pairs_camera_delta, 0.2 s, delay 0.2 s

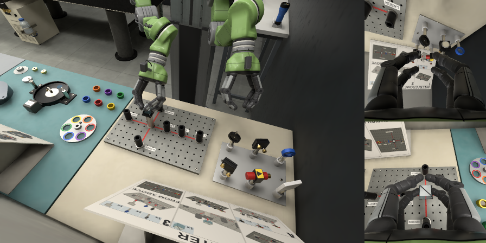R -126 -49 614, -26 96 12, -94 -28 20, 2, tips 18 -10 143, 18 7 143, -18 18 146, -18 -18 146. L 177 -51 542, 1 98 21, 100 -1 3, 28, tips 18 22 147, 18 -22 147, -18 -22 147, -18 21 146. Base. Camera 586, 1 -62 -79

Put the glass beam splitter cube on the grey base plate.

R: position x=+0 y=+1 z=+1 grip=+12 thumb thumb_x=+0 thumb_y=-5 thumb_z=+2 index index_x=+0 index_y=+8 index_z=+2 middle middle_x=+0 middle_y=-4 middle_z=-1 ring ring_x=+0 ring_y=+4 ring_z=-1 | L: position x=+0 y=+0 z=+0 grip=-1 thumb thumb_x=+0 thumb_y=+0 thumb_z=+0 index index_x=+0 index_y=+0 index_z=+0 middle middle_x=+0 middle_y=+0 middle_z=+0 ring ring_x=+0 ring_y=+0 ring_z=+0 | base forward=+0 left=+0 turn_left=+0.0
